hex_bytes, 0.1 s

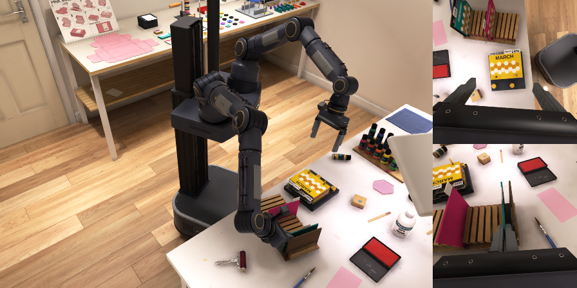R 245 978 688, 66 70 27, 38 0 -93, 3. L 413 829 1011, -22 94 -26, -45 14 88, 110. Base. Camera 1826, 0 64 77, 100 0 0

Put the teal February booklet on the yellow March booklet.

8267F97F1800800800FFF800800800800800800000800800800
